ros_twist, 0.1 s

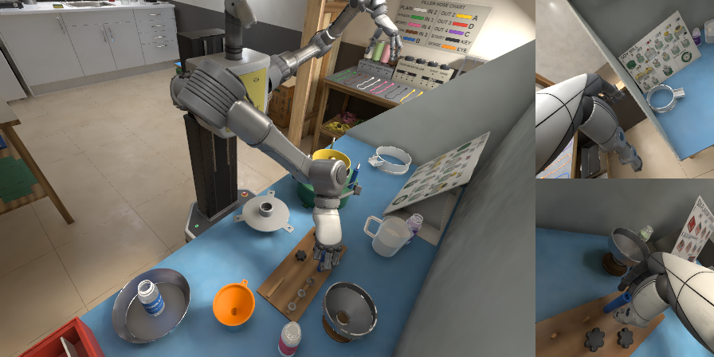R 695 -245 860, 0 0 -100, 66 -75 0, 32, tips 15 27 134, 26 75 135, 7 75 135, -11 43 71. L 385 555 1196, 0 0 -100, -100 0 0, 104, tips 9 10 133, 25 -112 135, 7 -113 135, -11 -113 131. Base. Camera 812 -668 1464, -48 59 -65, 74 67 7

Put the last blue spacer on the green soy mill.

right_twist: {linear: {x: 0.000, y: 0.000, z: 0.000}, angular: {x: 0.00, y: 0.00, z: 0.00}}
right_gripper: {position: 0.023}
right_thumb: {thumb_x: 0.000, thumb_y: 0.030, thumb_z: 0.000}
right_index: {index_x: 0.000, index_y: -0.030, index_z: 0.000}
right_middle: {middle_x: 0.000, middle_y: -0.030, middle_z: 0.000}
right_ring: {ring_x: 0.000, ring_y: 0.000, ring_z: 0.000}
left_twist: {linear: {x: 0.000, y: 0.000, z: 0.000}, angular: {x: 0.00, y: 0.00, z: 0.00}}
left_gripper: {position: 0.104}
left_thumb: {thumb_x: 0.000, thumb_y: 0.000, thumb_z: 0.000}
left_index: {index_x: 0.000, index_y: 0.000, index_z: 0.000}
left_middle: {middle_x: 0.000, middle_y: 0.000, middle_z: 0.000}
left_ring: {ring_x: 0.000, ring_y: 0.000, ring_z: 0.000}
cmd_vel: {linear: {x: 0.000, y: 0.000}, angular: {z: 0.00}}
